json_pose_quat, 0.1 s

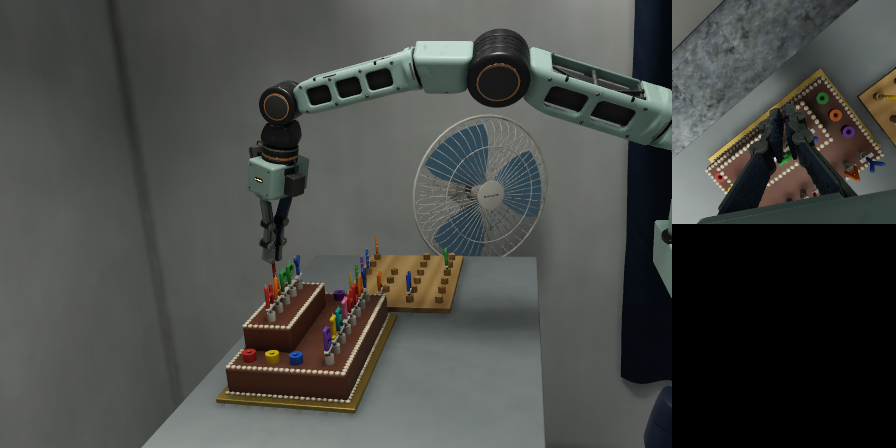R 767 44 175, 23 -10 -97, -40 -92 0, 5. Base. Camera 302 1108 539, 29 -92 -27, -96 -28 -8
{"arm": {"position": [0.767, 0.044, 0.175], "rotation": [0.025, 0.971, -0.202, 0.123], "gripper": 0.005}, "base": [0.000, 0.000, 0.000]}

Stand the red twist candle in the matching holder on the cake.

{"arm": {"position": [0.765, 0.098, 0.181], "rotation": [0.024, 0.972, -0.198, 0.123], "gripper": 0.000}}
